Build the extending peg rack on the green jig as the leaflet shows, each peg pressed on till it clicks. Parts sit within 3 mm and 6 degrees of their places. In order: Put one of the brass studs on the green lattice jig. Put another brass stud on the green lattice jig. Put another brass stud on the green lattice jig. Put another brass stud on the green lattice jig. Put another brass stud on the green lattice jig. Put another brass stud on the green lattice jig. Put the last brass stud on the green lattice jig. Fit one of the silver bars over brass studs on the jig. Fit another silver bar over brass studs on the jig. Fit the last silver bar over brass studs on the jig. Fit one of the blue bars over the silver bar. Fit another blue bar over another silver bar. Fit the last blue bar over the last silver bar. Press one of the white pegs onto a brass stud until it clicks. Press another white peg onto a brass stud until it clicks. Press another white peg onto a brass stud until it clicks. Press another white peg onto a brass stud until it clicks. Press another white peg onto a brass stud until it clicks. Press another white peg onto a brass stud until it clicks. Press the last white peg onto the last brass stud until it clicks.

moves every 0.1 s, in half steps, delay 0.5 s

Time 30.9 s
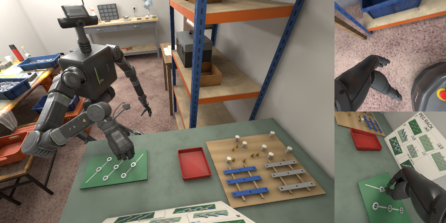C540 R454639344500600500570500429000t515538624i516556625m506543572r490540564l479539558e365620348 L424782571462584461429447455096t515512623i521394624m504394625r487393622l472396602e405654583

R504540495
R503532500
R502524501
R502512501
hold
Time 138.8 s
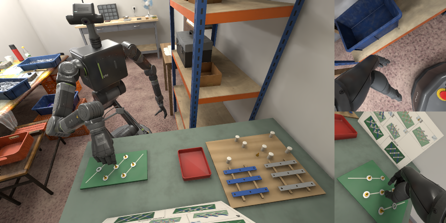C540 R439639339500600501537501407008t515530624i515563625m507544574r490540566l479539559e361628381 L465782565449584479417446487096t515512623i521394624m504394625r487393622l472396602e452654584

R511498488
R499500498498502500500
hold
hold
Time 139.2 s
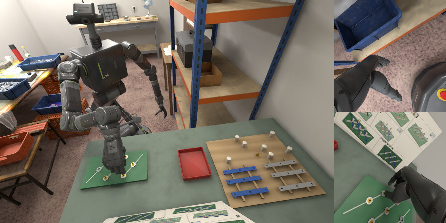C540 R452639329500600501514501401008t515530624i515563625m507544574r490540566l479539559e380622383 L465782565449584479417446487096t515512623i521394624m504394625r487393622l472396602e452654584

B503499503
B511498512
B523496525
R505504495 B535494538
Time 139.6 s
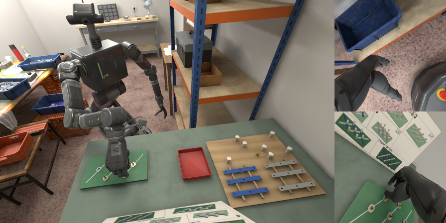C540 R455639327500600500509500400008t515530624i515563625m507544574r490540566l479539559e386619384 L465782565449584479417446487096t515512623i521394624m504394625r487393622l472396602e452654584

B546492549
B554491558
B561491565
B565491570
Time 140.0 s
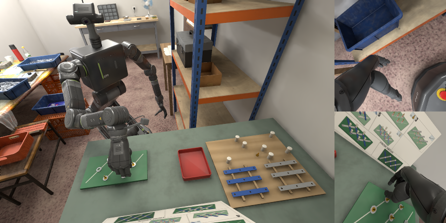C540 R459638327500600499511499401008t515530624i515563625m507544574r490540566l479539559e388619383 L465782565450584478417447485096t515512623i521394624m504394625r487393622l472396602e452654583

B567490573
B566490572
B562491568
B558492562
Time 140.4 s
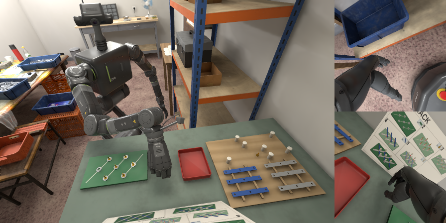C540 R499639325500600500526500403008t515530624i515563625m507544574r490540566l479539559e417619372 L469782561454584471420446473096t515512623i521394624m504394625r487393622l472396602e453654579

B551492555
B540493543
B529495532
B517497519
